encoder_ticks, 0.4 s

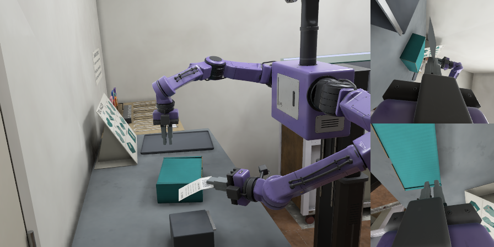R joints 103 10 73 61 -41 -100 -1, 601 -38 168, 0 0 -100, 98 -18 0, 12. L joints 98 93 50 111 36 -38 -32, 502 310 141, 69 -72 -11, 14 -1 99, 0. Torso joints 785. Base. Camera 702 1281 624, -13 -95 -28, -99 15 -6
3218,2160,2877,2739,1584,908,2037,12,3164,3111,2622,3312,2458,1611,1684,0,785,0,0,2048

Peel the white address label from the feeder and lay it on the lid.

3218,2160,2877,2739,1584,908,2037,12,3125,2964,2637,3399,2719,1719,1377,0,785,0,0,2048
